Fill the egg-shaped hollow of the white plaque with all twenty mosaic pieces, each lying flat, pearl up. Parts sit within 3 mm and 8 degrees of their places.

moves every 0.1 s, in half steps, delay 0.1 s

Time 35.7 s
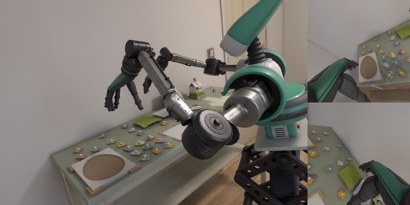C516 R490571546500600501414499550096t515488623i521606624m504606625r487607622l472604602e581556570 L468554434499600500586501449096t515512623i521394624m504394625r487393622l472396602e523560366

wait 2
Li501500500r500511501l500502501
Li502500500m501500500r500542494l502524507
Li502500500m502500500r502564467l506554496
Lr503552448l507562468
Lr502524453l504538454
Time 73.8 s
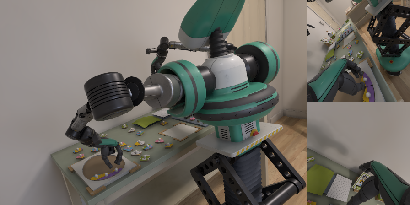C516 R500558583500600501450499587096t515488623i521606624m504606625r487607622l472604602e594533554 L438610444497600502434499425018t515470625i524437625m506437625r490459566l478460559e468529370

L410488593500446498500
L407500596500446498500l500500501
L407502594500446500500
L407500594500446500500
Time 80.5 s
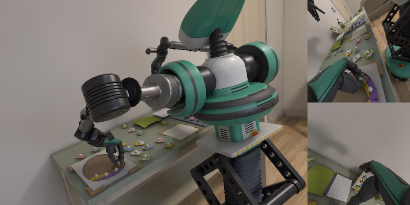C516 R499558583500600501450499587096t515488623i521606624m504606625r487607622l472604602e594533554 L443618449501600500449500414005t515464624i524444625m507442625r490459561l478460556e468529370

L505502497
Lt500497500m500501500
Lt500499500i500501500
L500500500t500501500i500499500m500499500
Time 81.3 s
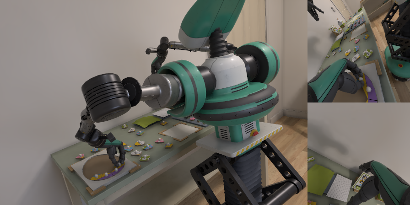C516 R499558583500600501450499587096t515488623i521606624m504606625r487607622l472604602e594533554 L443618449501600500449500414011t515466625i524441625m507440625r490459561l478460556e468529370

Lt500503500i500497500r500500502l500500501
Ll500501503
hold
L502496500i500499500r500500502l501501503
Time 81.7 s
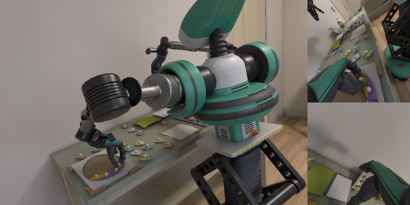C516 R499558583500600501450499587096t515488623i521606624m504606625r487607622l472604602e594533554 L443618449501600500449500414016t515469624i524438625m507438625r490459563l478460558e468529370

L502480500500502500500
L507464504500510500500r500500502
L536454522500530500500r500501501
L571454542500550500500r500501501
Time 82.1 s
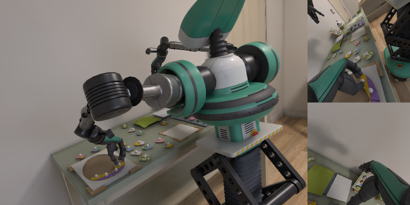C516 R499558583500600501450499587096t515488623i521606624m504606625r487607622l472604602e594533554 L446612451501600500441500419016t515469624i524437625m507438625r490459565l479461560e469528370

L596468558500562500500r500501501
L605486562500566498500
L611498563500566498500
L611500563502566498500
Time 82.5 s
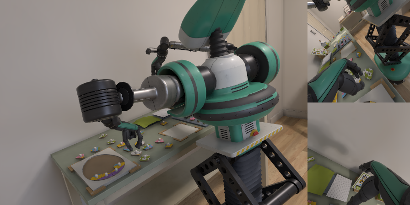C516 R499558583500600501450499587096t515488623i521606624m504606625r487607622l472604602e594533554 L467608463500600499412500453016t515469624i524437625m507438625r490460566l479461560e459533378

L611500563502566498500
L607498563502566500500
L600498559500560500500
L587502552500552500500
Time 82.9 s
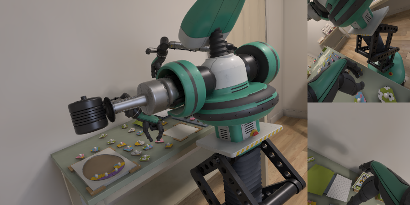C516 R499558583500600501450499587096t515488623i521606624m504606625r487607622l472604602e594533554 L489608475500600500400500497016t515469624i524437625m507438625r490460566l479461560e444549399

L562508536500538498500
L536512520500524498500
L517508508500512498500
L506504501
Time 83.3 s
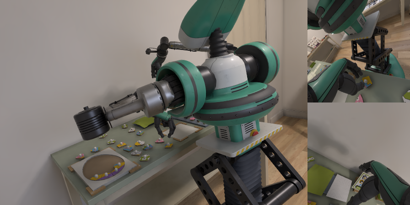C516 R499558583500600501450499587096t515488623i521606624m504606625r487607622l472604602e594533554 L498610481500600500401500517016t515469624i524437625m507438625r490460566l479461560e441558413

hold
hold
hold
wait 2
L500518500502500502500
